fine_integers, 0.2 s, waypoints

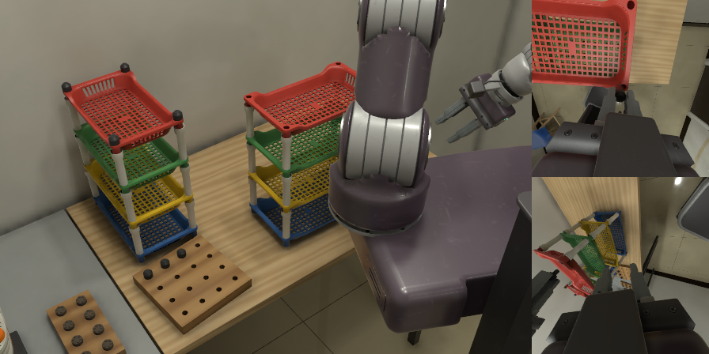R 391 -90 345, 32 50 -80, -78 -34 -53, 35. L 542 11 402, 16 5 -99, 30 -95 0, 19. Base. Camera -505 431 1037, 76 -12 -64, -17 -98 -2
39109,-8973,34533,-21619,12683,-387,3451,54168,1055,40201,-30678,-4671,-2606,1946,0,0,0

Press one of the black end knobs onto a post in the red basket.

39096,-8979,34538,-21628,12675,-383,3451,55113,-112,39743,-30748,-4600,-2694,0,-7,7,-3
